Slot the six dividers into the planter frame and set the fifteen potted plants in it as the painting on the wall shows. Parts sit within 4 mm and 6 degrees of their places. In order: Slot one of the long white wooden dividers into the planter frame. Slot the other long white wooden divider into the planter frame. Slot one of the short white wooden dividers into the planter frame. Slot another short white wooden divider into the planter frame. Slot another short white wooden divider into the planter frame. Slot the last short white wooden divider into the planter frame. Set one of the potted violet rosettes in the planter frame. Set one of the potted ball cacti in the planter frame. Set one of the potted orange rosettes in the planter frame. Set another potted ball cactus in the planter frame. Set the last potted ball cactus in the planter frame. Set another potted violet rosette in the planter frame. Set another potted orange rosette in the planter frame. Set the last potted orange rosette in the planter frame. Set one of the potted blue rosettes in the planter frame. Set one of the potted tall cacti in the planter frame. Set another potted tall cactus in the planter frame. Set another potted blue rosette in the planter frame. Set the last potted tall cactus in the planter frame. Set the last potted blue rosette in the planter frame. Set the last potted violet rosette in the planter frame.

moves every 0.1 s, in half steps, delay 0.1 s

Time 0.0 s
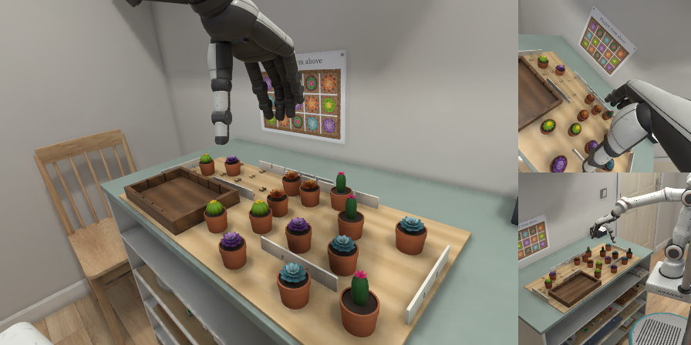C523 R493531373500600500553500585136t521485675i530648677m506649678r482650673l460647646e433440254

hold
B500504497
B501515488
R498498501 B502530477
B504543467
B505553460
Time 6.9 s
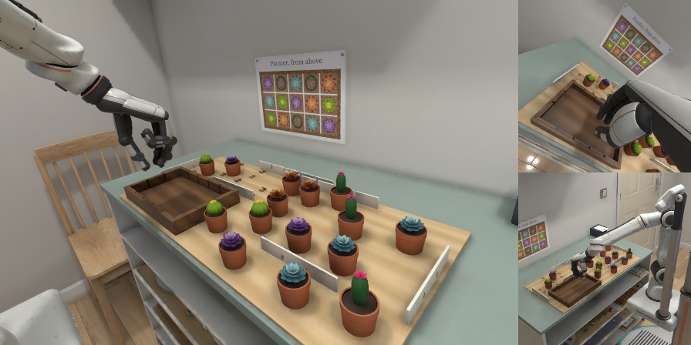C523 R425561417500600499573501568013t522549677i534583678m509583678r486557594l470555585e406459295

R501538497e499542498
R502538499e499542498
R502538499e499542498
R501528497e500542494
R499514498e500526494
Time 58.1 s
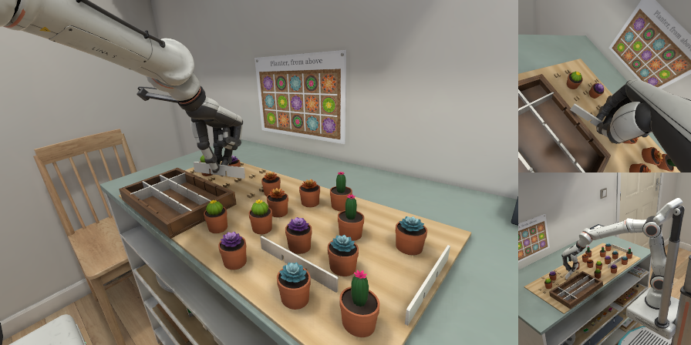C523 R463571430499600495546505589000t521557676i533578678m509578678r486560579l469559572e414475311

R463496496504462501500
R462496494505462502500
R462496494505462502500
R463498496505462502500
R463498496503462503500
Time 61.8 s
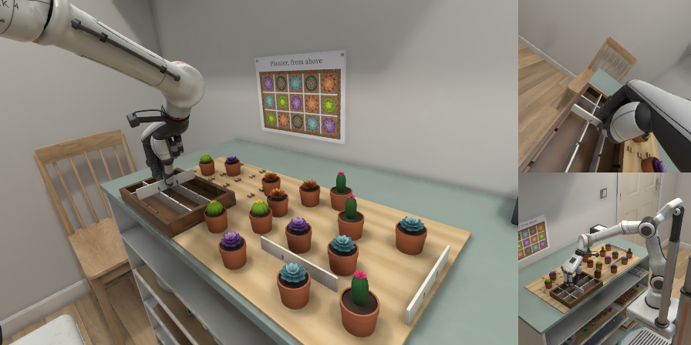C523 R428578428496600504431495573000t521557676i533577678m509578678r486560579l469559572e417477317

hold
R502498499
R504500499
R501502497
hold
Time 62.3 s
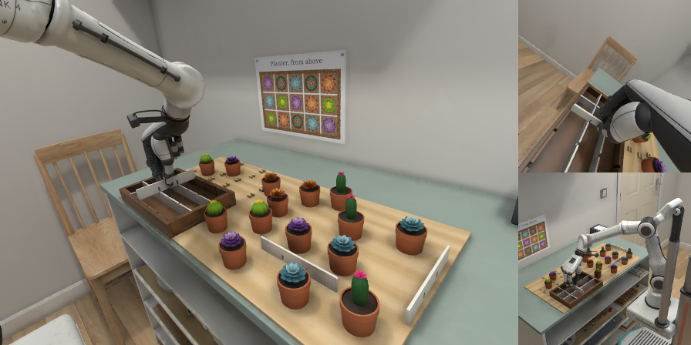C523 R428578428496600504431495573000t521557676i533577678m509578678r486560579l469559572e417478318

hold
hold
R501500496
R501504496
R501508497
R499508498
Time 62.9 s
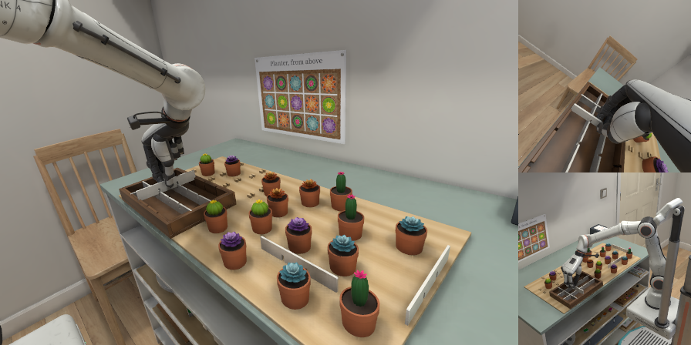C523 R428579428496600504431494573000t521557677i533577678m509578678r486560579l469559572e417478318

R499508498
R499508496
R501508496
R501508497
R501508497
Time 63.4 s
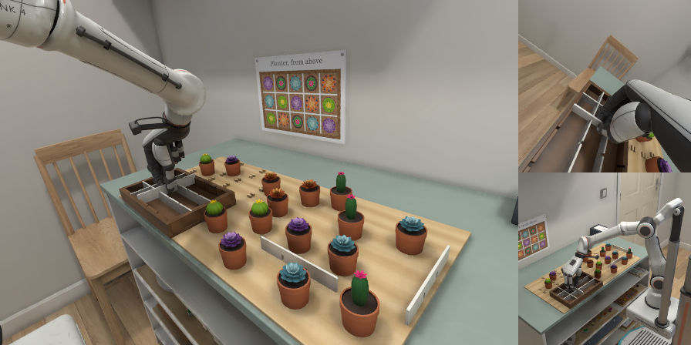C523 R428582428496600504431495573000t521557677i533577678m509578678r486560579l469559572e418478319

R499508498
R499508498
R499508498
R501504497
R501500497
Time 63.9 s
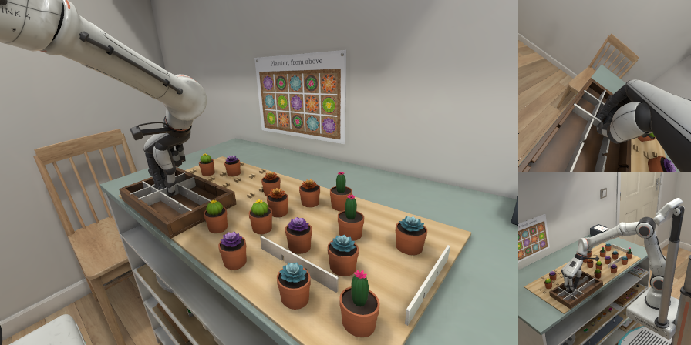C523 R427584428496600504431495573000t521557677i533577678m509578678r486560579l469559572e418478320

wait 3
R501500497t500510496i499495498m500494497
R501502497t500503499i500498499m500498499
Rt500499500i500501500m500501500
R499498498t500499500i500501500
R499496498t500498500i500502500m500502500
R501490497t500498500i500502500m500502500
R504472494500502500500t500495500i500505500m500505500r500499502l500499502
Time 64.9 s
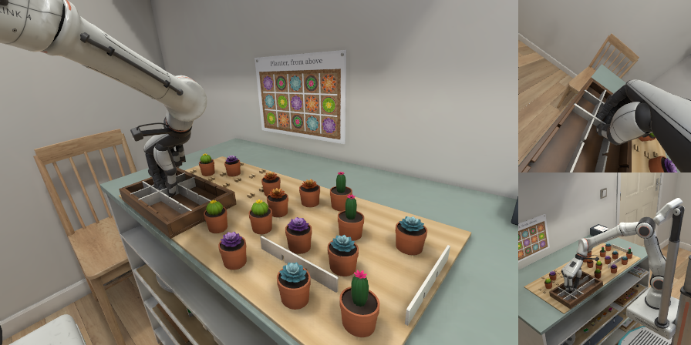C523 R428585428496600504431495573004t520554677i533580678m509580678r486560579l469559572e418478320

R509454489500506500500t501495500i500503500m500503500r501496504
R521444476500516500500m500502500r500498508l500499506
R534446463500526500500r500499506l502496506
R542454456500534500500r500500504l501498507
R546468455500536500500r500500503l501499505
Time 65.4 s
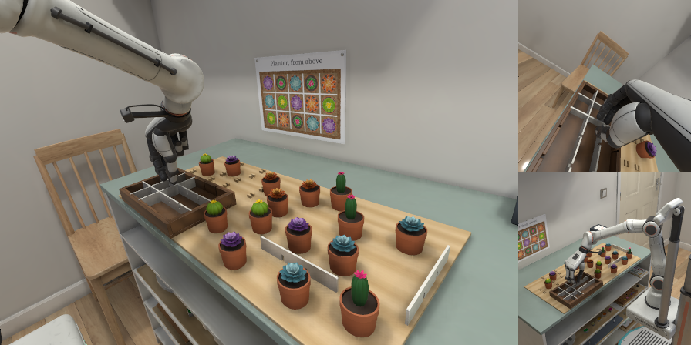C523 R433573423496600505443494582013t521550676i533583678m509583678r486557587l469556579e415476311

R549480452500538500500r500500503l500501504
R551486451500538500500r500500503l501500503
R549492452499538498500r500500503
R551496451497538499500r500500503
R552498453497538499500
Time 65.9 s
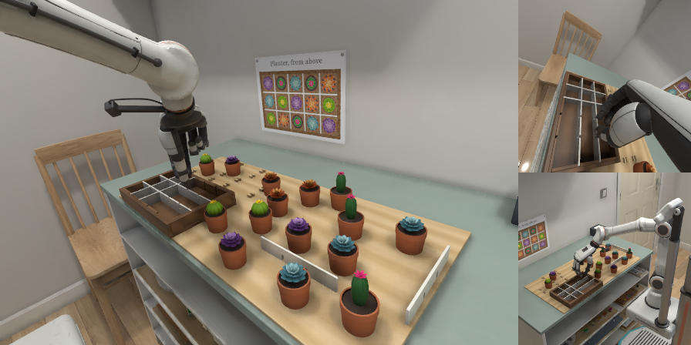C523 R446568410498600506475493597013t521549677i533583678m509584678r486557592l470556584e408473295

R552498453499538498500
R552496453499538498500
R552496453499538498500
R552498455497538499500
R552498455497538497500
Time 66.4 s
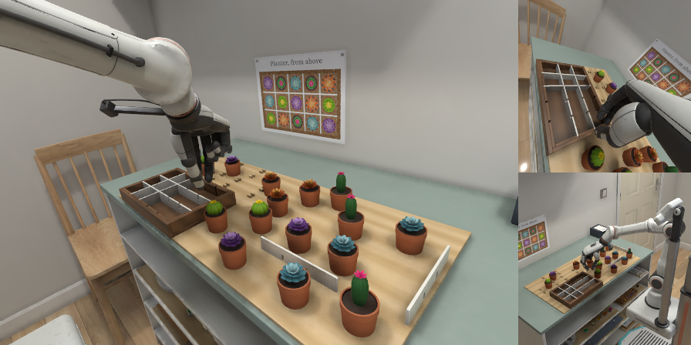C523 R461568398499600507511493599013t521549677i533583678m509584678r486557594l470556585e400474286

R552498455497538497500
R553498457499538498500
R555498456499538498500
R555498456497538497500
R555498456497538497500
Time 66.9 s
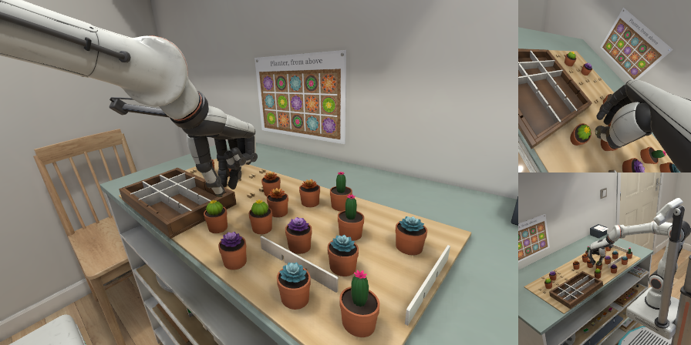C523 R475567386502600507546493589013t521549677i533583678m509584678r486557594l470556585e394475281

R550498460497536499500
R533498474497524499500
hold
hold
hold
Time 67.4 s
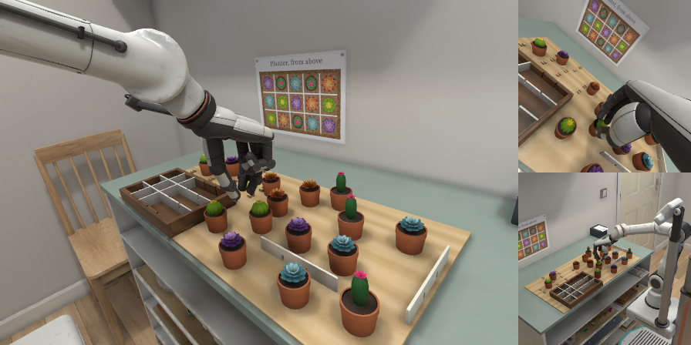C523 R483567379503600505564494577013t521549677i533583678m509584678r486557594l470556585e392475280

hold
hold
R500502500
hold
hold
hold
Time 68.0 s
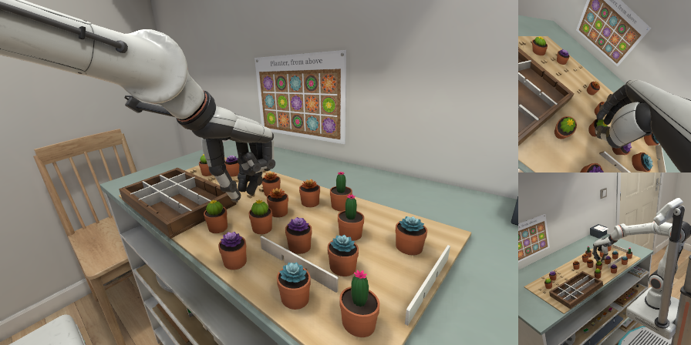C523 R484567379504600504563494577013t521549677i533583678m509584678r486557594l470556585e392475280

R523498482500516500500
R547498465500532500500
R557496457500538500500
R557496457499540498500
R557498457499540498500
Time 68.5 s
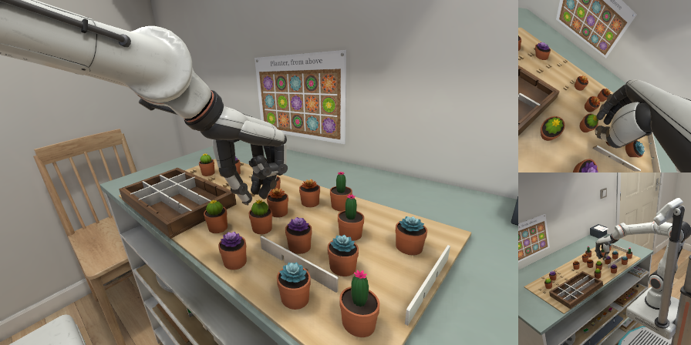C523 R491567374504600504576494564013t521549677i533583678m509584678r486557594l470556585e392475281

R557498457499540498500
R557498457497540499500
R557496457497538497500
R557496457497538497500
R558498459497540499500
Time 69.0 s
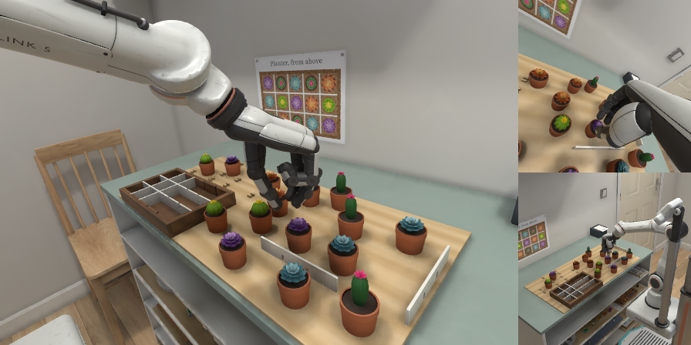C523 R507567363505600503594494533013t521549677i533583678m509584678r486557594l470556585e395474285

R558498459497540499500
R560498459497540497500
R560496459499540496500
R559498461499540498500
R559498461497540499500
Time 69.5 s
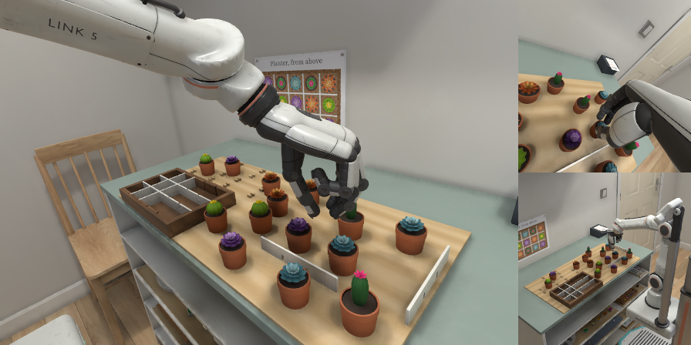C523 R522566352506600500600494497013t521549677i533583678m509584678r486557594l470556585e404473291

R559498461497538499500
R559498461497538499500
R560500460497540499500
R561506462497540499500
R561510462497540499500
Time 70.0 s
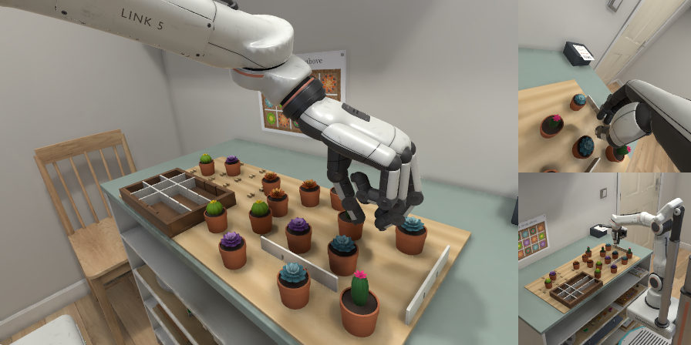C523 R538566342506600498592494462013t521549677i533583678m509584678r486557594l470556585e417474300

R559518463497538499500
R555528464499536498500
R547540469499530498500
R535548478497524499500
R521546487497514499500
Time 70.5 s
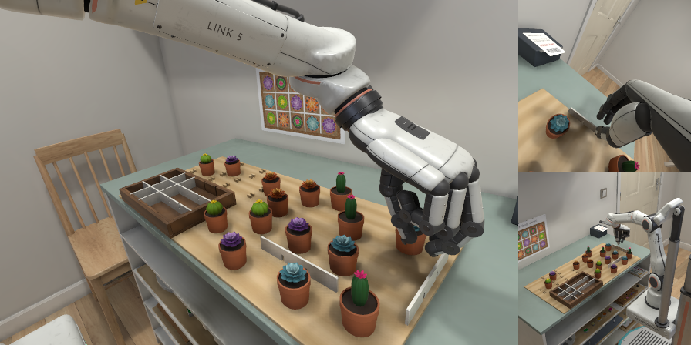C523 R554572332505600496575494434013t521549677i533583678m509584678r486557594l470556585e435479308

R508540493499506498500
R501520496
R499506498
hold
hold
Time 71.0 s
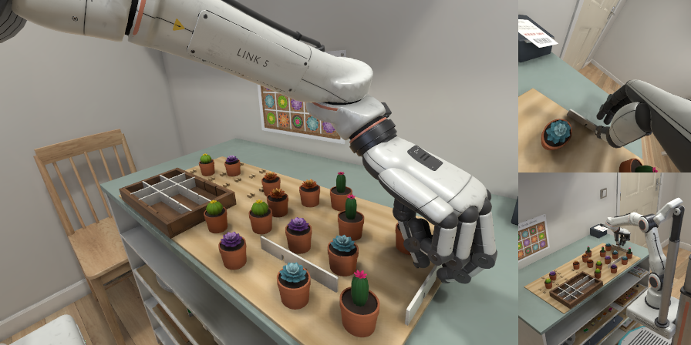C523 R557581330505600495570493429013t521549677i533583678m509584678r486557594l470556585e440482310

hold
hold
R496496499
hold
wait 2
R499512498501502502500
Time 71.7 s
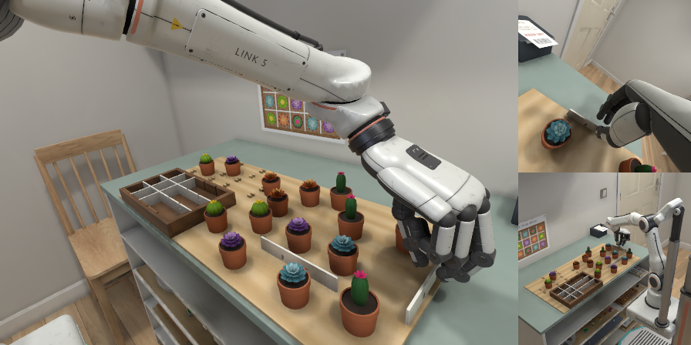C523 R556580331505600495570493429013t521549677i533583678m509584678r486557594l470556585e440482310

R500524500
R498528501
R497520499
R497512499
hold
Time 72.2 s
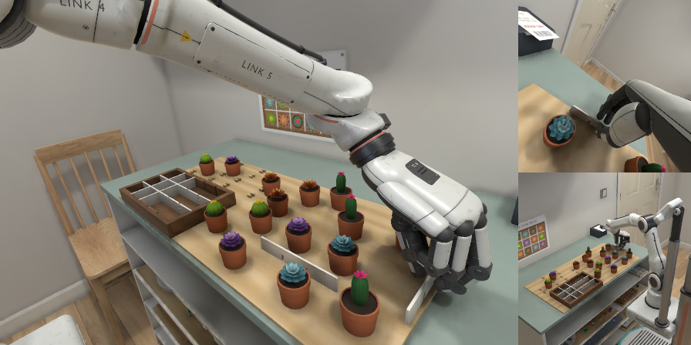C523 R556586331504600495569494428013t521549677i533583678m509584678r486557594l470556585e442483311

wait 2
Rt500505500i500497500m500495500
hold
Rt500505500i500496500m500495500
Rt500504500i500496500m500495500
Rt500504500i500496500m500495500
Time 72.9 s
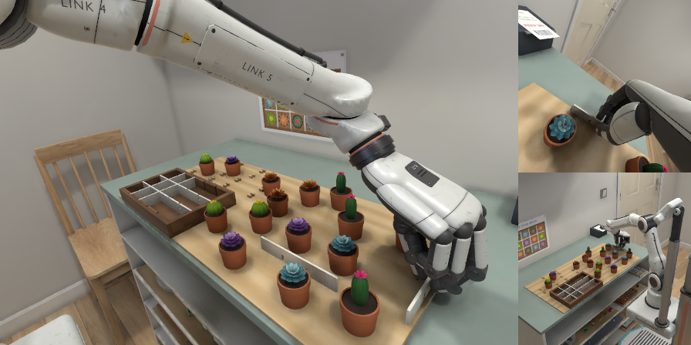C523 R556586331504600495569494428004t521554677i533580678m509579678r486557594l470556585e442483311

Rt500499500i500496500m500500499
Rt500504499i500499500m500498499
Rt501511497i499498499m500496498r500500497l500500497
Rt501516494i499496497m499493497r500500496l501500496
Rt501515494i498494497r500500496
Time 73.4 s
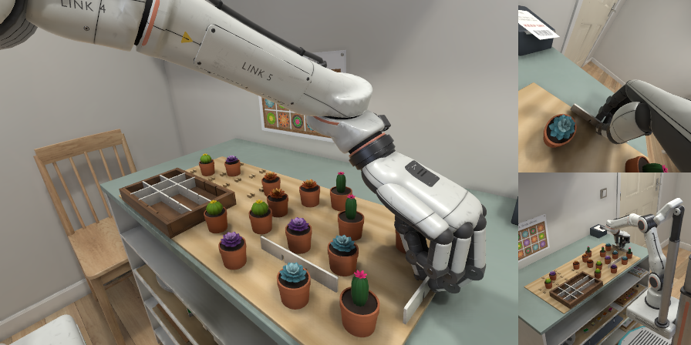C523 R556586331504600495569494428000t522555677i534578678m509577678r486557593l470556584e442483311

Rt501515495i498492498m499492497r500500496l501501496
Rr500500496
Rr500501496l500501497
Ri499493497r500501496l500501497
hold
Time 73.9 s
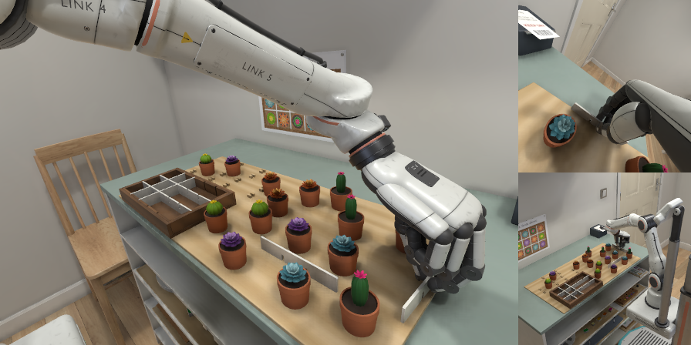C523 R556586331504600495569494428000t521556677i533577678m509576678r486557586l470557578e442483311

Rr499501496l500501497
hold
Rr499501497l500501497
R499486498
R497464499r500502499l500501499
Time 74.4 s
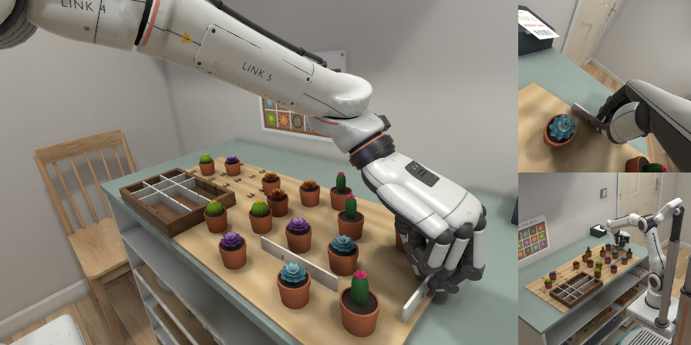C523 R556586331504600495569494428000t521556677i533577678m509576678r486559581l469559573e442483311

R491438505
R479418513
R462412526
R443424536
R429440547
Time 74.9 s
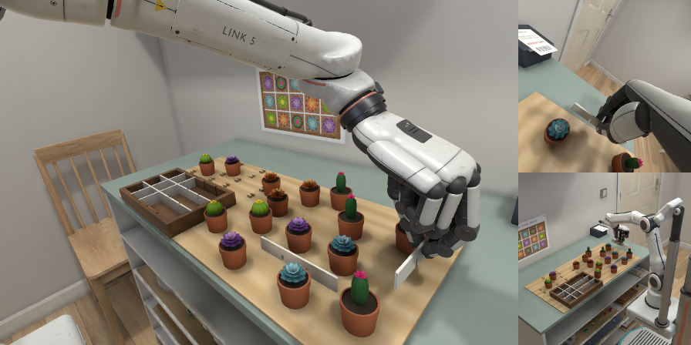C523 R552570334504600495569493428000t521556677i533577678m509576678r486560580l469560572e435480309

R421458554
R414472559
R411482562
R411490560
R411496562501500502500
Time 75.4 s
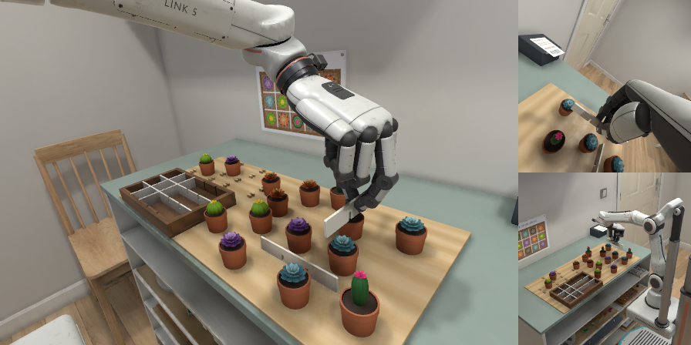C523 R531559348505600495569492428000t521556677i533577678m509576678r486560580l469560572e423476307

R411500562
R411502562
R412502559499500503500
R411502560
R409502563
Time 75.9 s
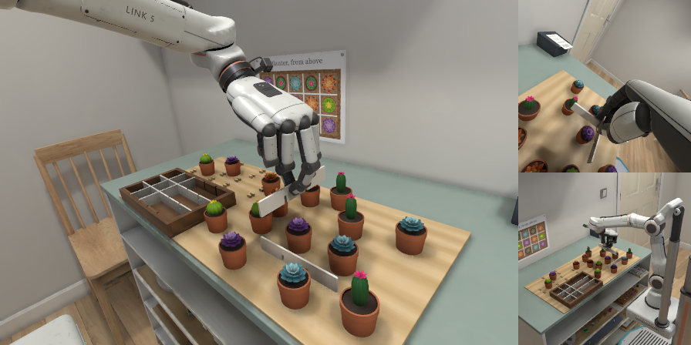C523 R508558365506600494569491428000t521556677i533577678m509576678r486560580l469560572e417475308

R411502562
R411502562
R412504559
R412504559
R411504562
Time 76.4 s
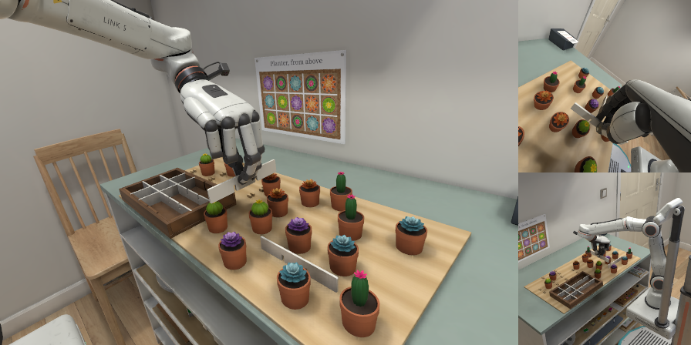C523 R484559382506600494569491428000t521556677i533577678m509576678r486560580l469560572e414476313

R411508562
R412512559501500502500
R412520559
R416530558
R426540550
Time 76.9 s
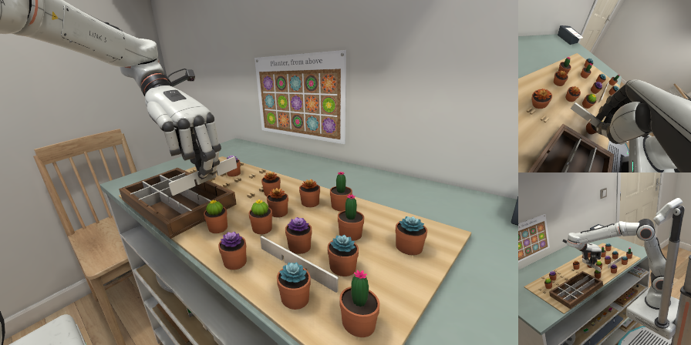C523 R460561399507600493569491428000t521556677i533577678m509576678r486560580l469560572e411479323

R443548538
R462548526
R481544513
R493530504
hold
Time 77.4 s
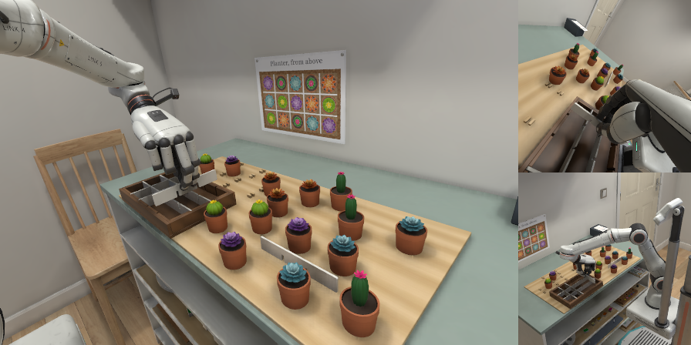C523 R447573408506600493569491428000t521556677i533577678m509576678r486560580l469560572e409483334

R499500498
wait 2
R501498497
hold
R503498497
hold
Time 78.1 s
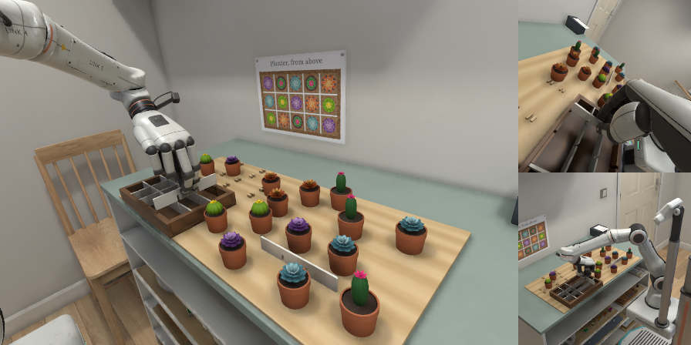C523 R447575409506600494569492428000t521556677i533577678m509576678r486560580l469560572e409483334

R502500495
hold
R501498497
hold
R499498498500498500500
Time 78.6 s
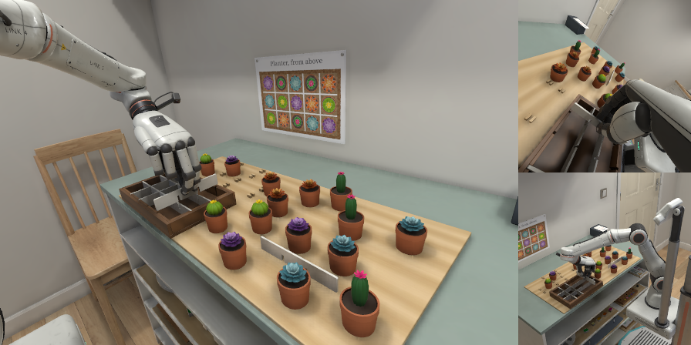C523 R447575408506600494569492428000t521556677i533577678m509576678r486560580l469560572e409483334

R499500498
R499500498500496500500
R499500498
R499500496500496500500
hold
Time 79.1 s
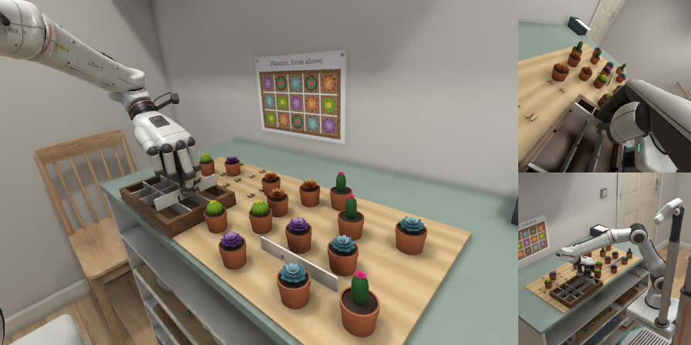C523 R447575408506600494571492430000t521556677i533577678m509576678r486560580l469560572e409483333

R499500496500498500500
R499502498500498500500
R499502498500496500500
R499504498
R499504496
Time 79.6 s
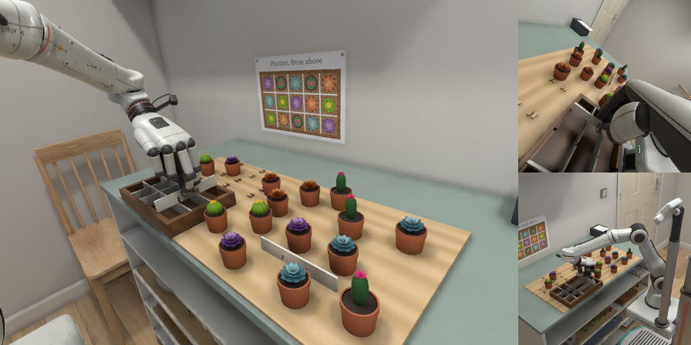C523 R447576408506600494573491432000t521556677i533577678m509576678r486560580l469560572e409483333

R499504498
hold
R500500500
hold
R501500497
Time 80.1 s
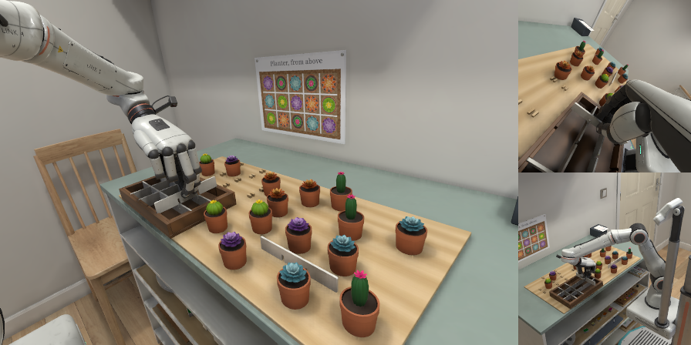C523 R446577408506600494573491432000t521556677i533577678m509576678r486560580l469560572e409483333

R502500495
hold
R499500496
hold
R499502498
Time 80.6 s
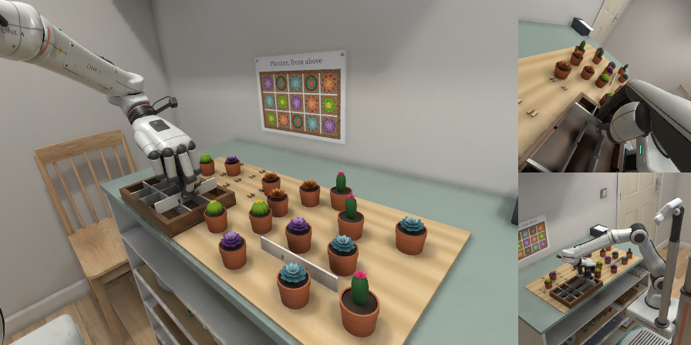C523 R447578408506600494573491432000t521556677i533577678m509576678r486560580l469560572e409483333

hold
hold
hold
R499502498
R499506498
R501508497
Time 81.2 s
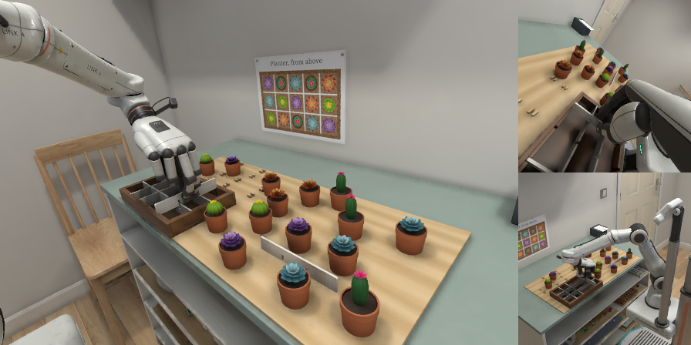C523 R446578408506600494573491432000t521556677i533577678m509576678r486560580l469560572e409483333

R501508497
R501508497
R499508498
R499508498
R499508498
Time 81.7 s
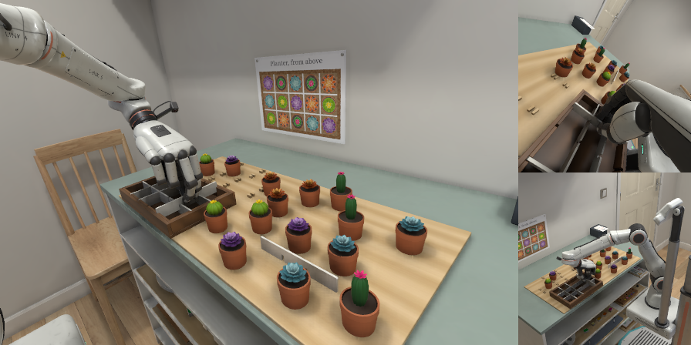C523 R447581408506600494573491432000t521556677i533577678m509576678r486560580l469560572e409483334

R501508497
R501508497
R499508498
R499508498
R501506497
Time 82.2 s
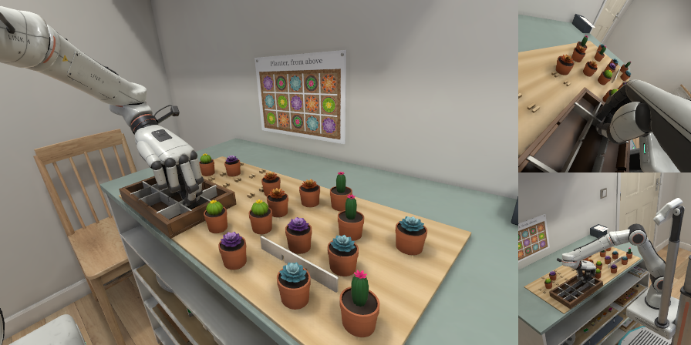C523 R446584408506600494573491432000t521556677i533577678m509576678r486560580l469560572e409484335

R501502497
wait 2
Rt500507498i499496499m500496498
R501504497t500499500i500499500m500499500
Ri500501500m500501500
R499500498t500499500i500502500m500502500
R499494498t500499500i500503500m500503500
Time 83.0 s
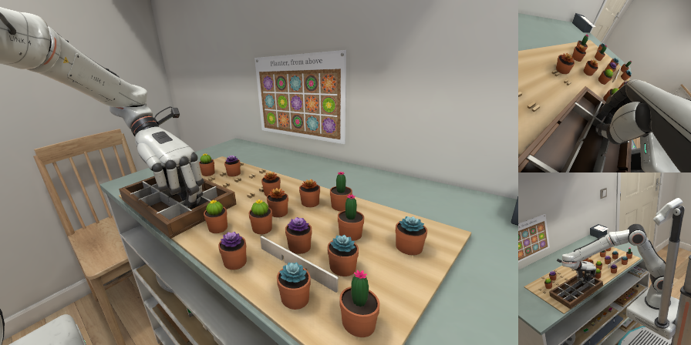C523 R447585408506600494573491432002t521554677i534578678m509576679r486560580l469560572e409484335

R501490497t500498500i500503500m500503500
R502474495t500496500i500505500m500506500r500499502l501497503
R506456492500504500500i500503500r500497509l500498504
R517438482502514499500r500498508l501498508
R528436471500522500500r500499504l501499505
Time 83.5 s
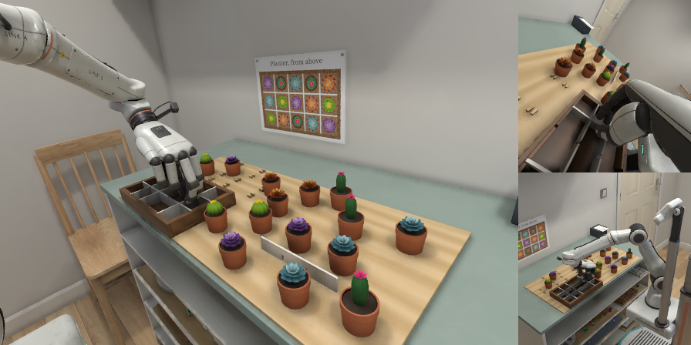C523 R447579407506600494572491431012t521550677i533584678m509583678r486558584l469557575e409483333

R540446461501530502500r500500503
R544462455501534502500r500500503l500500502
R548478450501536502500r500500503l500500502
R550486449500538500500m500500499r500500503l500500502
R548496450500538500500r500500503l501500502
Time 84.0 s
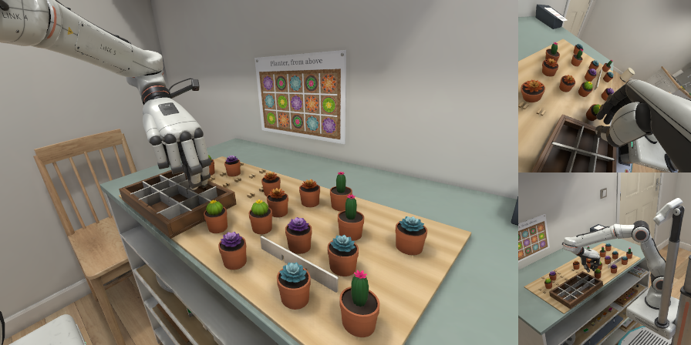C523 R457567397503600494551494414013t521550677i533584678m509584679r486557591l469556582e413481328

R548500450500538500500
R550504449500538500500l501499502
R550504449500538500500
R550504449500538500500
R550504447502538499500
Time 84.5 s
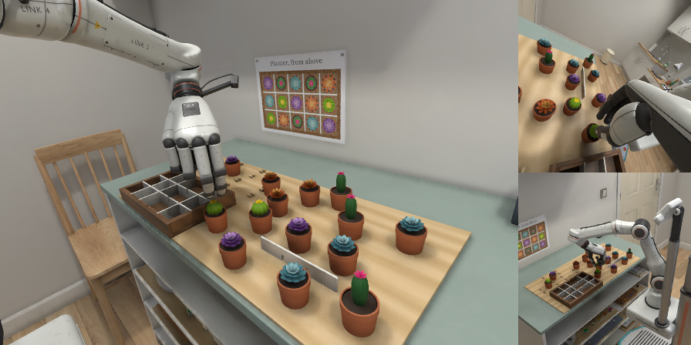C523 R470567385501600495518495402013t521550677i533584678m509584678r486557594l470555585e420481326

R548504448502538499500
R548504448502538499500
R548504450500538500500
R548504450500536500500
R547506450502536499500
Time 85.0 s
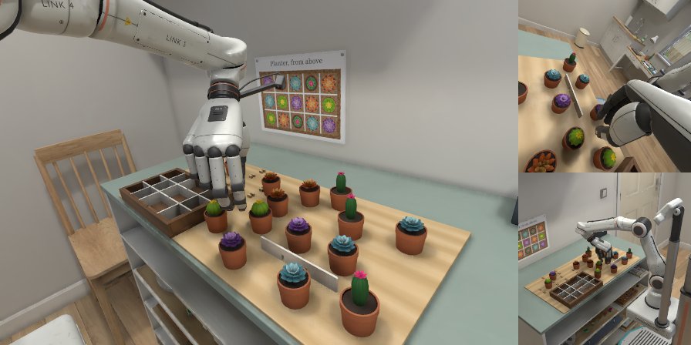C523 R483569371499600497482497402013t521550677i533584678m509584678r486557594l470555585e427482324

R548506450501538497500
R548506450501536497500
R548510450502536499500
R547514450502536499500
R545518453499536498500
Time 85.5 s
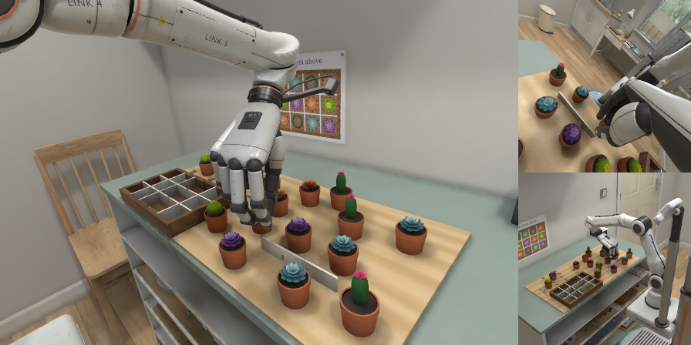C523 R496571358499600499449499414013t521550677i533584678m509584678r486557594l470555585e436484321

R538522457499532498500
R531526466501524497500
R521528476501516497500
R512528485499510498500
R504516492
